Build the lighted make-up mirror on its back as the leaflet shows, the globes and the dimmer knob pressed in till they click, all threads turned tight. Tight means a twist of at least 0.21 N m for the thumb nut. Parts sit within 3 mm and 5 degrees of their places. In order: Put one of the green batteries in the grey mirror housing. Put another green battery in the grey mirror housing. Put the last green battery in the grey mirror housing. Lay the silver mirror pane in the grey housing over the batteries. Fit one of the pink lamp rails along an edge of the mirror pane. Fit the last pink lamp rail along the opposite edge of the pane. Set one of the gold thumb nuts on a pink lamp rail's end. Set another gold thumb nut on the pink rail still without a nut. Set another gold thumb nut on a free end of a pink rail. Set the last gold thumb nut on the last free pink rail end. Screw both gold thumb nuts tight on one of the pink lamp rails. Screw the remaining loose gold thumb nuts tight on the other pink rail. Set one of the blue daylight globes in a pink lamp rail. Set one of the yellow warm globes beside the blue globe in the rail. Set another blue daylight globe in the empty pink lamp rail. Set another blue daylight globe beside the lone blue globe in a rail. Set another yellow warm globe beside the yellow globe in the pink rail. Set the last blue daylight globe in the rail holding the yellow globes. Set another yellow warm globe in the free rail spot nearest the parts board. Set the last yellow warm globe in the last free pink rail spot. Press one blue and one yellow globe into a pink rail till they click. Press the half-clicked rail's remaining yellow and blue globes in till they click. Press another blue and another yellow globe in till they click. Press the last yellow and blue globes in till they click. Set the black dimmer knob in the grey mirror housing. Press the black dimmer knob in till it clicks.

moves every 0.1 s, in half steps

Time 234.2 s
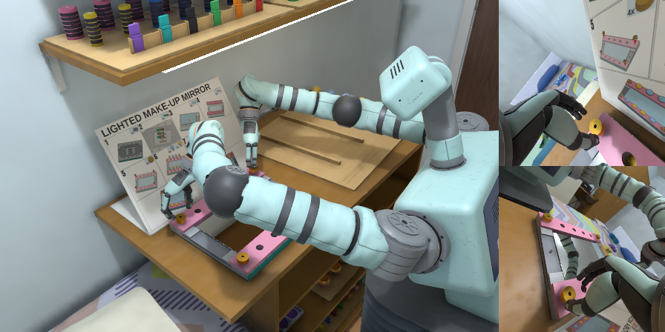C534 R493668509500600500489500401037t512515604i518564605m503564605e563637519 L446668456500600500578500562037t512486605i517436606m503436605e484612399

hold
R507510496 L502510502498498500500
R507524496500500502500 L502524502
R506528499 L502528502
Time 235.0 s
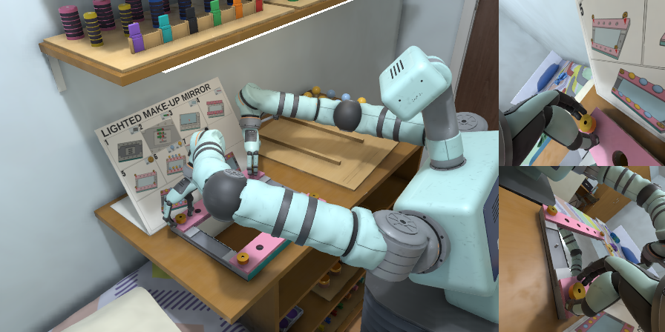C534 R494675509500600500489500401037t512515604i518564605m503564605e564641521 L446675456500600499578500563037t512486605i517436606m503436605e483615400

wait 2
Rt500506500i500495500m500495500 Lt500494500i500506500m500505500
hold
Ri500495500 Lt500494500i500506500m500505500
Rt500504500i500495500m500495500 Lt500495500i500505500m500505500
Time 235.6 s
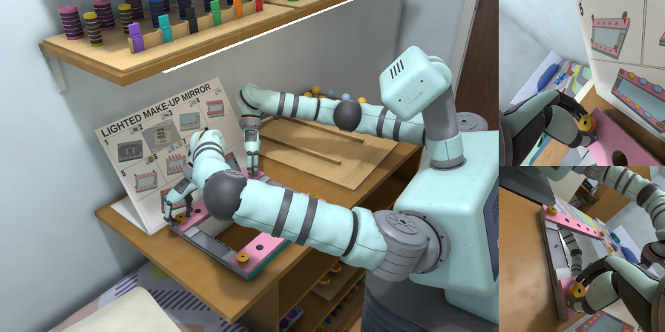C534 R494675509500600500489500401027t512520605i518560605m503560605e564641521 L446675456500600499578500563027t513481605i517441606m503440605e483615400

Rt500502500i500499500m501500500 Lt500496499i500503499m500501500
Rt501507498i500496499m500499499 Lt501492498i500506498m500501499
Rt501512497i499494498m500498499 Lt501487496i500510497m500502499
Rt501511497m500498499 Lt501485496i500511497m500503499
Rt501511497m500498500 Lt501485496i500512497m500504499
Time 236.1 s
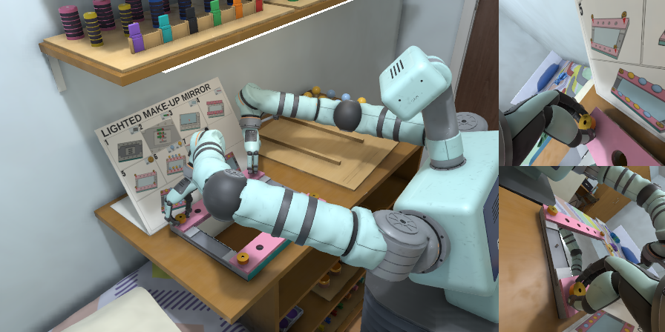C534 R494675509500600500489500401022t513523604i517556605m504558604e564642521 L446675456500600499578500563021t512477604i518442605m503444604e483615400

Rt501512497i500494499 Li499513497
R503496497500520500500t501513496i500493498m500497499e510518510 L502496500500522500500m501504499
R503496497502558500500 L502496500500558500500
R503496497500584500500t501515496i500492498m500495499 L504496499502582500500
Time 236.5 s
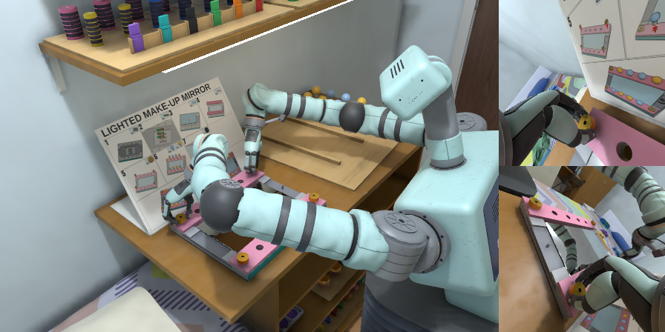C534 R494675509500600501461501408021t512523604i518556605m504558604e569646526 L446675456500600499593500538021t512477604i517443606m504444604e482616394

R503496497498592500500 L504498499502590500500e491524426
R502498498500592500500 L504498499500592500500
R502498500500590502500i499492498 L504498501500592500500t503487496i500512497m500503499
R502498500498590502500 L502498502500592500500t502488497i500511497
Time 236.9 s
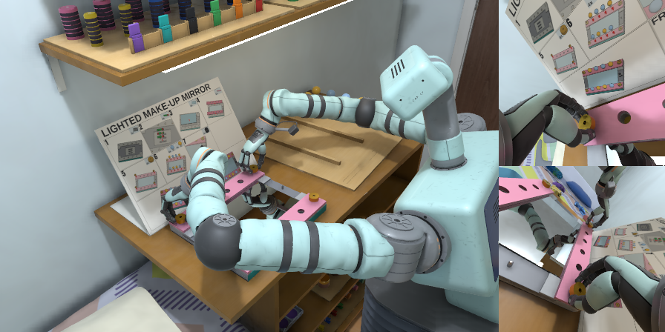C534 R493675509500600501410501456021t512523604i518556605m503558605e581648537 L446675456500600499595500469021t512477604i517443606m504444605e481621377

R502498500498590500500 L502498502500592500500
R502498502498590500500 L502498502502592498500t502489497m500502499
R502498502500592500500 L502498502502592498500i500510497
R502498502500592500500 L502498502500592500500
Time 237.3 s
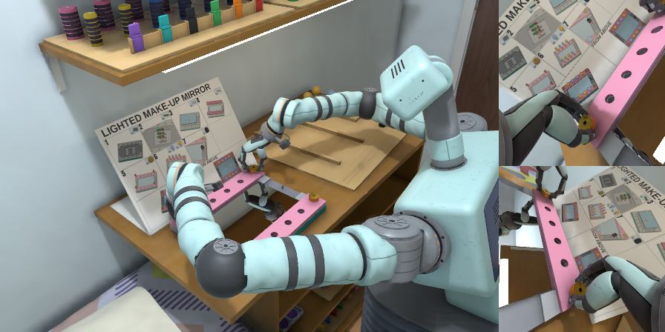C534 R493675508500600500403500523021t512524604i518556605m503558605e582642539 L445675456500600500552500415021t512477604i518443605m503444604e482626367

R502498502500592500500t503514496i499490497m500493498 L504498501500592502500t503487496
R503498503500592498500 L504496501500592500500t503485496i499511497m500503500
R503498503500592498500 L504496501500592500500t503484496
R505498503502592498500 L505498503500592500500m500503499
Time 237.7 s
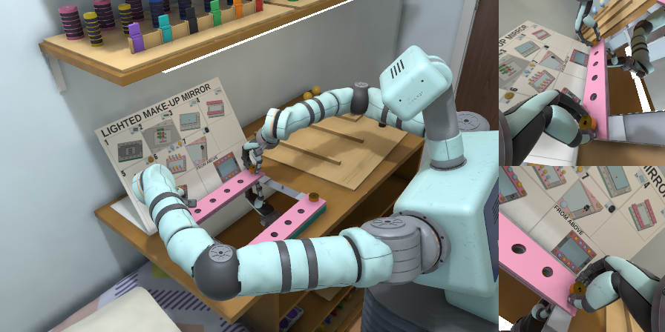C534 R493675509500600499441501581020t514524604i517557605m503557605e573633531 L445675456500600500485500401021t513477604i517443605m503445605e480632371

R505498503502594498500 L505498503500592500500i500512497
R505498503502594500500t499514496 L507496503500592500500t501486496i500511497m500502499
R506498501502592500500 L507494503500592502500t501487496i500510497m500501499e497532624
R506498501500570500500e465470428 L507496503498572502500t501488497i500509498m500501500
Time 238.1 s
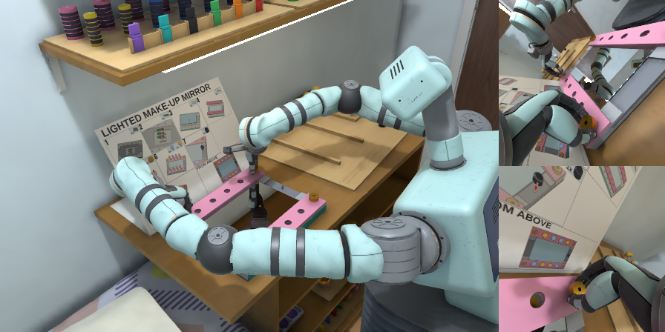C534 R492675509500600500505500600020t515523604i517556605m503557605e562624515 L445675457501600502426502433021t514478605i518444605m503445604e479639391

R506496501500532500500 L507498503498534502500t500489497e506510564
L508496500t500486496i499510497
R506498499498502498500 Li499511497
Rt498515495m501496498 L506496501496500501500t501487496i499509497
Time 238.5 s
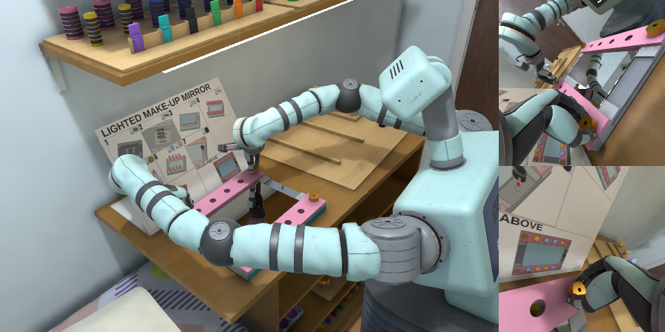C534 R492675509500600500514500599021t514523604i517556605m503556605e560621511 L445675457500600502420501439021t513478604i518444605m503445604e480640397

Lt501487497
Li500508498
R508496498500496498500t499508498i500496499m500498499 L506496501498498500500t500494499i500504499
R508498498500494498500t501500500i500499500m499500500 L506496501498494500500t500499500i500500501m500499500
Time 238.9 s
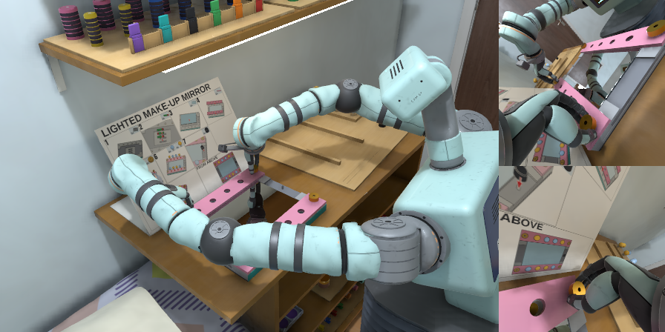C534 R493675509500600500513500599021t514523604i518556605m504557604e560621511 L445675457501600501421501439022t513479605i518444605m503445604e480640398

R506498499500472500500t500499500i500501500m499501500 L506498501498470502500t500501500i500499500e498520474
R506498499498434498500t499498500i500502500m500502500 L504498499498432502500t500501500i500498500m500498500
R506498499498408498500t499498500i500502500m500503500 L503496497498406500500t500501499i500497499m500497500
R506496499500398500500t499498500i500502500m500503500 L503496497500396500500t501502500i500497500m500496500
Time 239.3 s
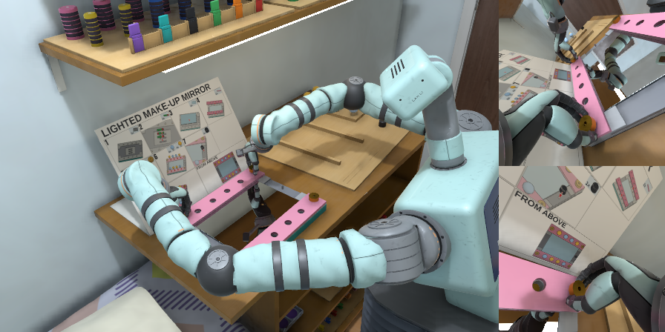C534 R493675509501600500461500592026t514520604i518559605m503559605e566625522 L445675457500600499464499407026t513481604i518441605m503443604e479644383

R506496499500396500500t500497500i500502500 L502496498500392502500t501503500i500497500
R504498499498396500500t500498500i500502500 L502496498500392502500
R504498501498394500500 L504496499502392502500t500501500i500498500m500498501
R504496501500394500500 L504496501502392500500
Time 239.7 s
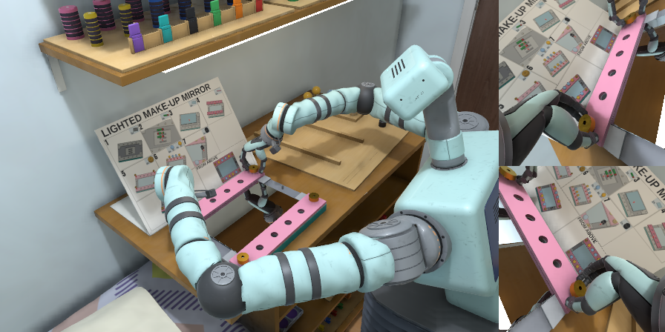C534 R494675509501600501406501535030t514518604i518562605m503561605e579636536 L445675456500600499545499411032t513483605i518439605m503440605e481639367

R502496502498396500500i500499500 L504496501502394500500
R502498502498396500500 L502496500500392502500m500499500
R502498502498396500500t500499500i500498500 L502496500500392500500
R502498502498396500500i500499500 L502496500500392500500
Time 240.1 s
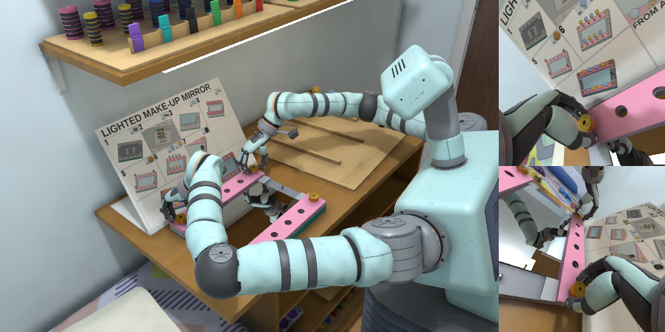C534 R494675509501600501410501457030t514518604i518560605m503561605e584644539 L446675456501600500596499473032t513483605i518438605m503439605e480634373

R502498502498394500500t499499500 L502496500498392502500
R502498502500394500500i500501500 L504496501498392500500e496468601
R504496499500406502500m500501501 L504494501498404500500
R503496497500426502500 L504492499498424500500
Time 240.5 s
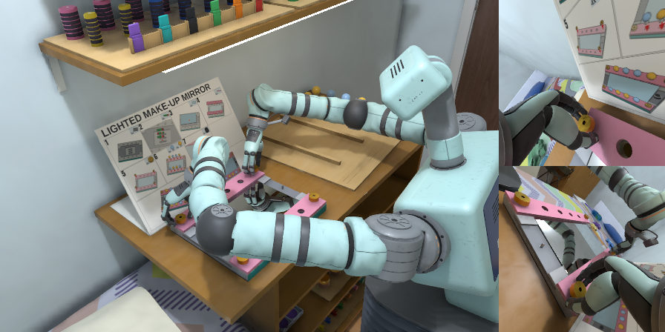C534 R494675509500600500457500410031t514517604i518561605m503561605e573645530 L446676456500600500592500540032t513483605i518438605m503439605e480628391

R503496497500442500500i500501500 L504494499498438500500
R504496499502448500500 L506498501498446500500e517456568
R504496499502462500500 L504496499500460500500e521446555
R506496499502484500500t499500500
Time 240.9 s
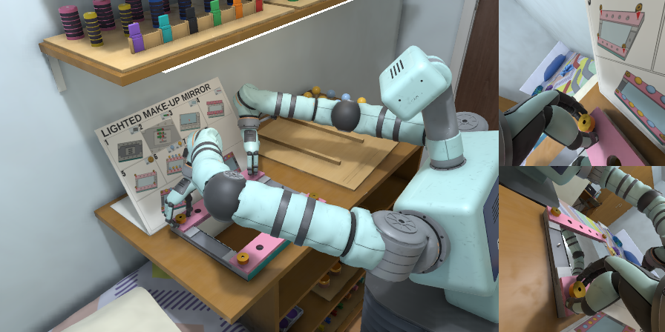C534 R493675509500600499496499400032t514517604i518562605m503562606e562640518 L446675456500600500567500574032t513483605i518438605m503439605e483618403

hold
L504496499500500500500
hold
Rm500499500 Lt499499500i500501500
Rt500505500i500495500m500494500 Lt499495500i500505500m500505500
hold
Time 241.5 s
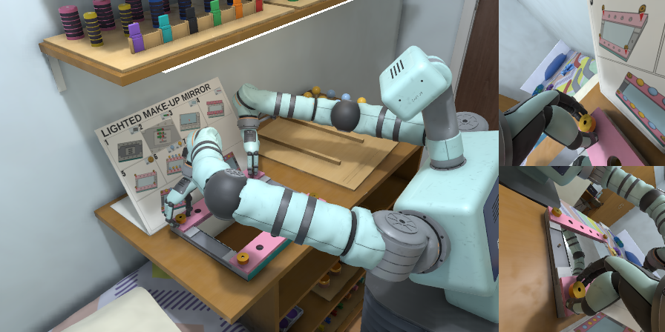C534 R493675509500600500496500400030t513518604i518561605m503561606e562639517 L446675456500600500567500574030t513482605i518439605m503439605e484617403

Lt500495500i500505500m500505500
Rt500502500i500499500m500499500 Lt500497499i500502499m500500499
Rt500508498i500496499m500498499 Lt501491498i499506498m500501499
Rt501514496i500492498m501496498 Lt501485496i499509497m500503499
Rt501516495i499491497m501495497 Li499510498
Ri499490497m500493498 Lt502485496i500511497m500504499
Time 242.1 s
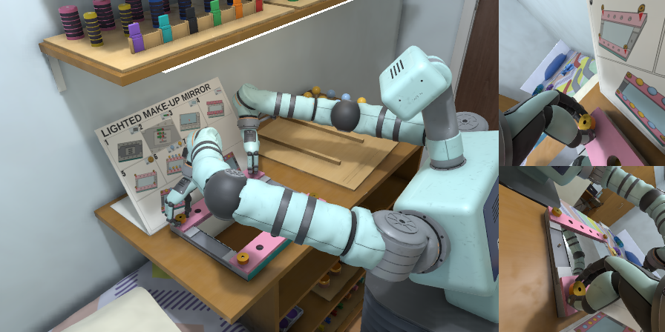C534 R493675510500600500496500400022t513523604i518557605m504557605e562639517 L446675456500600500567500574021t512477604i518443605m503444605e484617403

R507496496500522500500 L502496500500522500500i500512497
R505496497500558500500t500512497i500491498m500494499e549548561 L502496500500558500500t502485496m501504499
R505496497500582502500t500510498i500494499m501496499 L502496500500582500500
R504496499500592502500t502512497m501495498 L502496500500588500500
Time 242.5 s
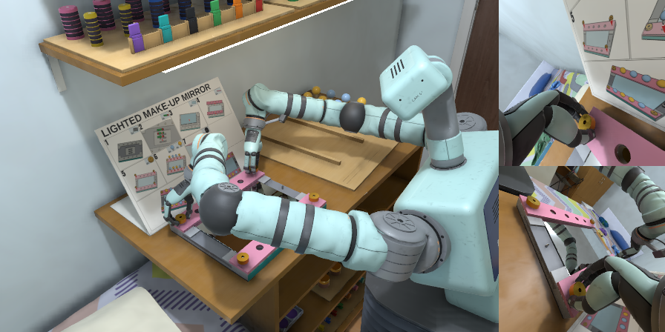C534 R494675509500600501459501409021t512522604i518556605m503556605e572647529 L446675456500600499590500544021t512477604i518443605m503444605e481620393

R502496500498592500500t503514496i500493498 L502496500500590502500
R502498500498592500500t503516496i499492498m500493498 L502498500500590500500t503487497i499510498m500503499
R504498499498592500500 L502496500500590500500t503490497i499508498
R504496499500592500500t503515496 L502496500502592500500e507516439
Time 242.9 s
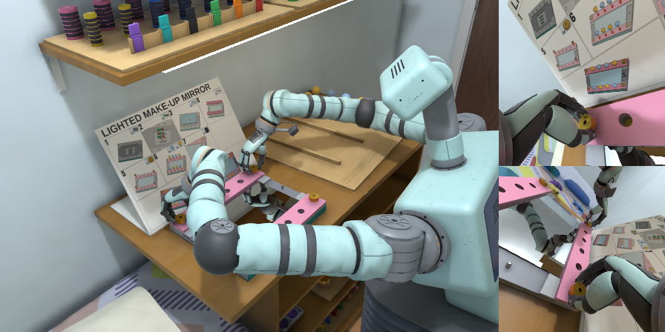C534 R493675509501600500409501458021t512523604i518556605m503557606e582648538 L446675456500600499597500476021t512477604i518443605m503445605e480626376

R502498500500592500500i500491497m500493497 L502498502502592500500m500502499
R502498502500592502500t503512497i500492498m500494498 L502496502500590500500t501489497
R502498502500592500500t503510497i500493498 L504496501500590500500
R502498502500594500500i499492498m500493498 L504496501500592500500t501487497i500509498m500503499
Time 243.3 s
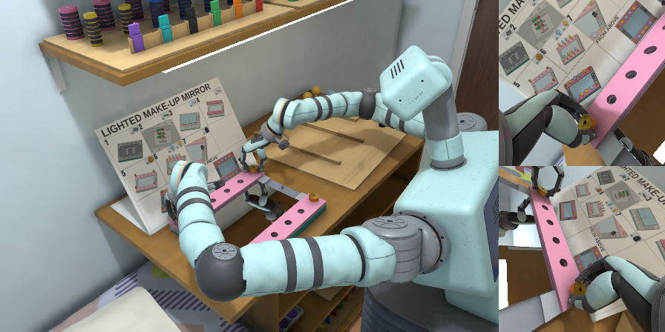C534 R493675509500600500404500527021t513524604i518557605m503558606e581641538 L445675456500600500559500419021t513478604i518443605m503445604e482628366

R502498502502594500500t502511497 L502496502500592500500t502486496i500510497
R504496501502592500500t501512496i499490497m501492497 L504496501500592500500t502484496i500512497m500504499
R504498501502592498500t501513496 L505496503500592500500
R505498503502594498500i500489497 L505496503502592500500
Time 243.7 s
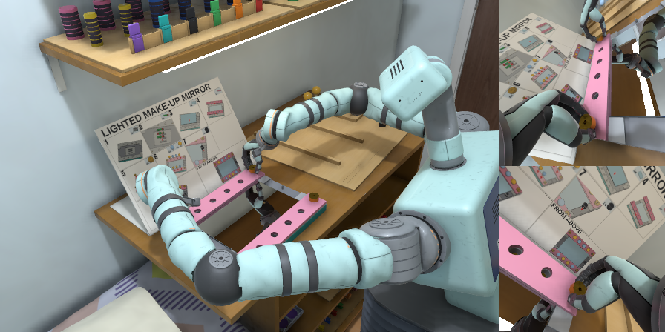C534 R493675509500600499444501583021t514524604i518557605m503557605e571632529 L445675456500600500493500400020t513477604i518443605m503445604e480635371

R505496503502594500500 L507496503502592500500i499511497
R504496501502594500500 L507496503500590502500t501486496i499509497m501502499
R506496501502572498500 L507496503498570502500t501489497i499508498m501501499
R506494501502534500500 L506496501498534502500t501491498i499506499
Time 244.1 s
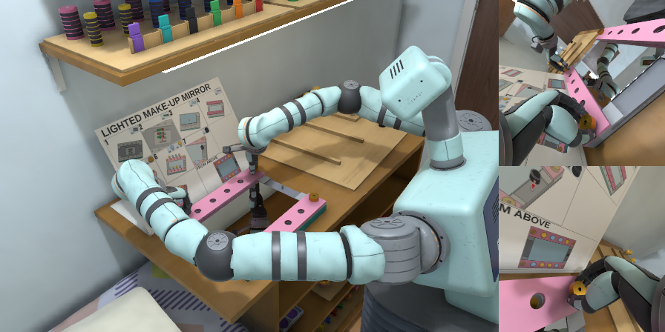C534 R493675509500600500506500600021t514523604i518556605m504556605e561624514 L445675457501600501435502424021t513478604i518443605m503445604e479639389

Lm500501500
Lt501486496i499509497m500502499
Li500510497
R506496499500498498500t500507498i499495499m500497499 L506496501498498500500t500493499i500505499m500501500
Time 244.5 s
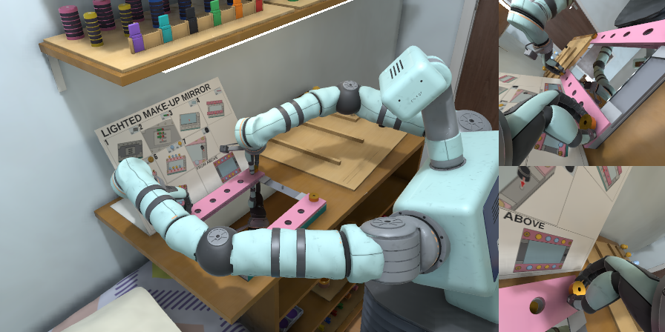C534 R493675509499600500510500599021t514523604i519556605m504556605e561623513 L445675457500600501433501426021t513478604i517444605m503445604e479639390

R506496499500494498500t499500500i500500501m500499500 L506496501498494500500t500501500i500500501m500499500e500514510
R506496501500470498500t500499500i500501500m500501500 L506496499500472500500t500501500i500498500e500522482
R506496501500434498500t500498500i500501500m500502500 L504498499500438500500t500501500i500498500m500498500
R506496499500410500500t500498500i500502499m500503500 L504496499498412500500t501501500i500497500m500497500
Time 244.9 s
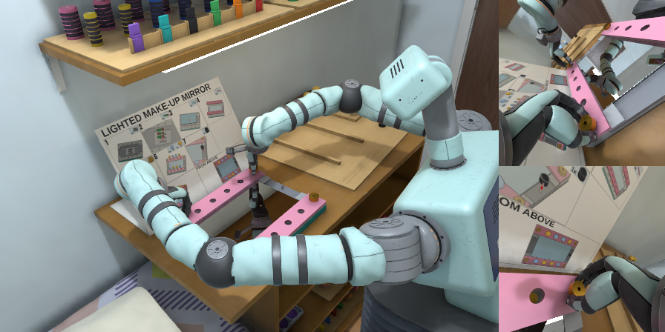C534 R493675509501600500484500599025t515521604i519559606m504557605e564626519 L445676457500600500453500412025t512480605i518442606m503444604e479641382

R504496499500400500500t500497500i500502500m500503500 L504496499500402500500t501502500i500497500m500496500
R504498499500398500500 L504496499500400502500t501503500i500496500
R504498499498398500500i500501500 L503496497500398502500
R504496501498396500500m500501500 L504496499502398502500m500499501
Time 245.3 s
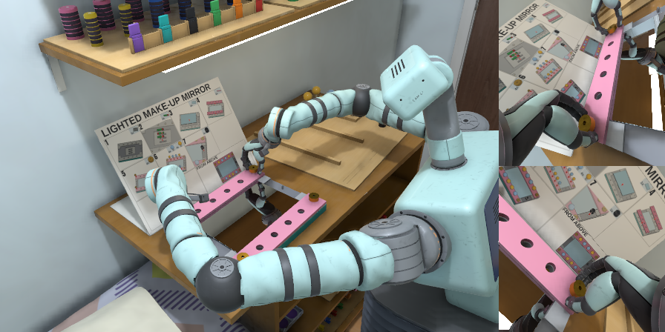C534 R493675509501600500420501559030t515518604i519561606m504561605e576637534 L445675456499600499528499404031t513483605i518438606m503440604e481636367

R504498501500396500500 L504496499502398500500t500501500m500498501
R502498502500396500500 L502496500502398500500t499500500i500501500
R502498502498396500500 L500498500500398500500
R502498502498398500500t499500500 L502496500500398500500
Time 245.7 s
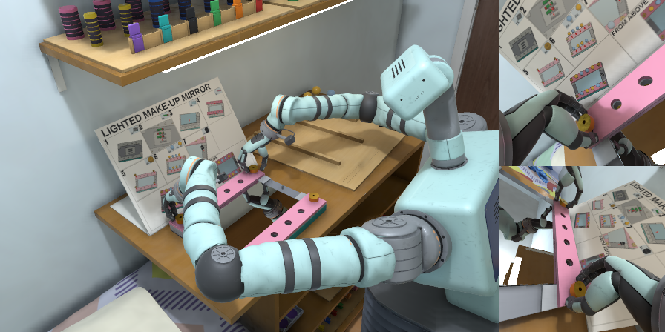C534 R494675509501600501401501483030t515518604i519561605m504561605e583645539 L446676456500600500587499451032t513483605i518438606m503439605e481631370

R502498502498396500500t499499500 L502494502500396502500
R504498501500396500500i499500500 L502496502498396500500
R504498501500396500500t499499500 L502496502498398500500e500468598
R502496500500402500500 L504496499498406500500
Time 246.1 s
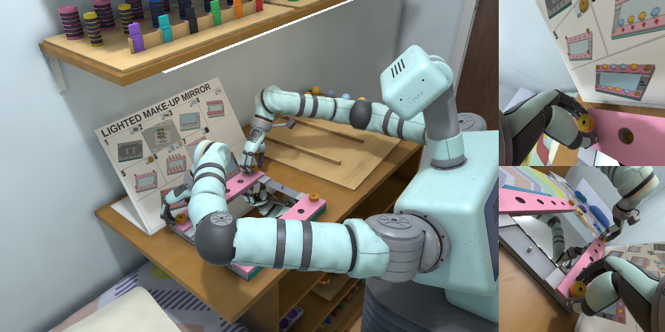C534 R494675509501600500443501418031t514517604i518561605m504561605e576648533 L446676456500600501596500527032t512483605i518439606m503439605e480626388

R503496497500416502500 L504494499498418500500
R503496497500426502500i500501500 L504496499498426498500e517468582
R504496499502448500500 L504494499498448500500e519464565
R506496499502478500500 L502492500498478502500
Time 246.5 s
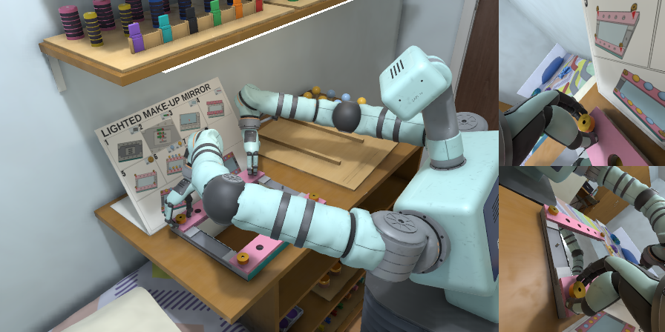C534 R493676510500600499494499400032t513517604i518562605m504561605e562641518 L446676456500600500569500573032t512483605i518439606m503439605e483618402

L504494499500494500500
hold
Ri500499500m500499500 Lt500498500i500502500
Rt499504500i500495500m500495500 Lt500494500i500506500m500505500
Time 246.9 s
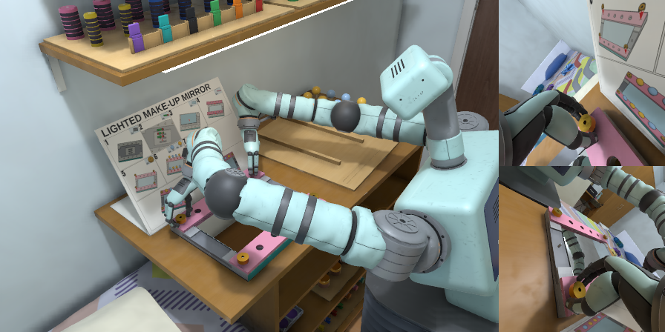C534 R493675509500600500496500400031t513517604i518562605m504561605e562640517 L446676456500600499567500574031t513483605i518439606m503439605e484617403

hold
Rt500504500i500495500m500496500 Lm500505500
Rt500499500i500499500m500499500 Lt500496499i500504499m500500499
Rt501505499i500496499m500498499 Lt501490497i500507498m500501499
Rt501511497i500492498m500496498 Lt502484495i499511496m500502498
Rt501515496i500490497m500495498
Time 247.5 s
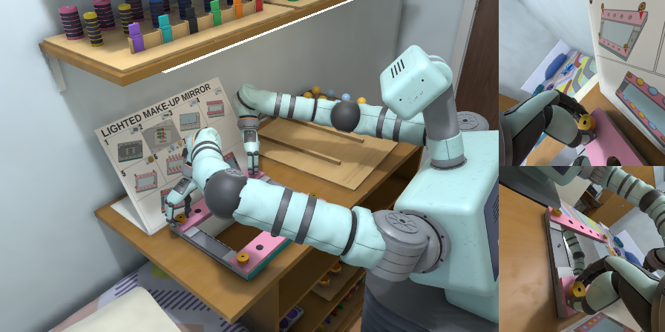C534 R493675509500600500496500400023t513521604i518557605m504557605e562640517 L446676456500600500567500574022t513478604i518443605m503444604e484617403

Rm500495498 Lt502484495i499512496m500504499
R506496499500524500500t501514496i499490497m500494498 L504494499500524500500m500503500
R505496497502560500500t500508498i499493498m500496499 L504494499500560500500
R505496497500582500500t500509498i499493498m500495499 L502494500500580500500
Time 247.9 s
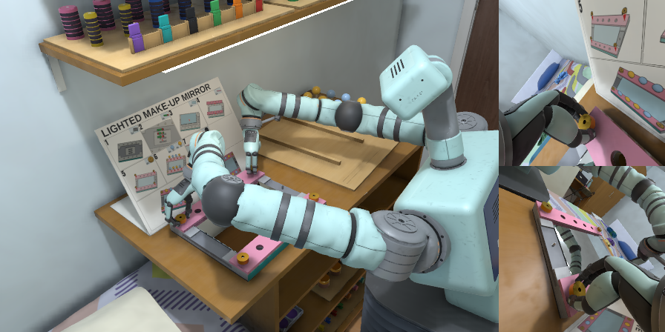C534 R493675509501600501474501403021t513522604i518556605m504556605e568644525 L446676456500600499582500558021t513477604i518443605m503444604e482618398

R506496499498590502500t501511498i499492498 L502496498500586500500
R504496499500592502500t502514497i499491498 L502496498502590500500
R504496499500592500500m500494498 L502496500502590500500
R504498499498592500500t503514496 L502496500502590500500
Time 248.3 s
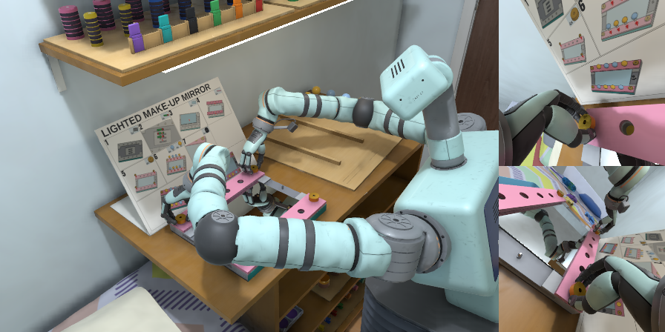C534 R493675509501600501418501442021t512523604i517556605m503557605e581647537 L446676456500600499600500494021t513477604i517443605m503445604e480624380

R502498500498592502500i500490497 L502496500500590500500
R502496502500592502500t503513496 L502494500500590500500
R504498501500592500500 L502496502502590500500t500485496e508510461
R504498499500592500500 L502496502502590500500
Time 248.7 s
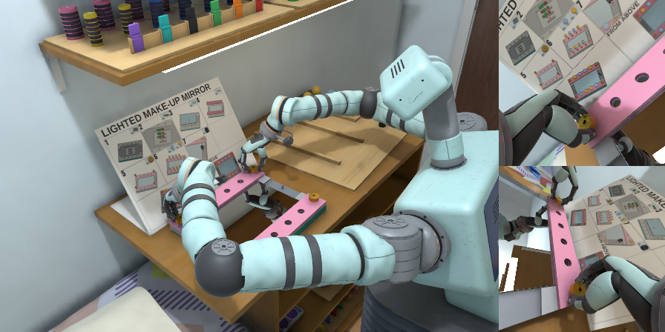C534 R493675509501600500400501509021t513524604i518556605m503557605e583640539 L445676456499600499572500431021t513477604i517443605m503445605e482627368

R504498501500592500500 L502494502502590498500
R504498501500594500500 L502496502502590498500
R504498501502594500500 L502496502502590500500
R504496501502592500500 L504496501500590500500
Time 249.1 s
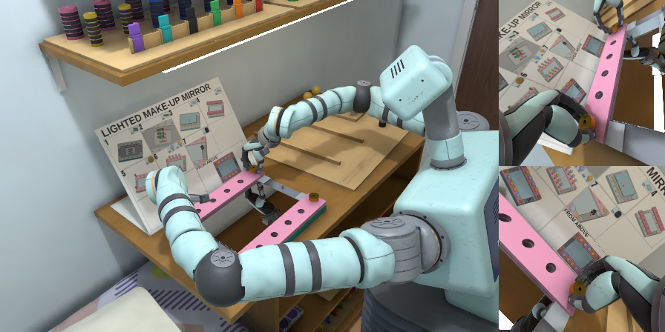C534 R493675509501600499430501572021t514524604i518557605m503557605e574632532 L445676456500600500512500401021t513477604i518443605m503445605e481633368

R504496501502592500500 L504494501500590500500
R504496501502592500500t500512497m501493498 L504494501500592500500
R504496501502592500500 L505494503500592500500
R504496501502572500500 L505494503500570500500
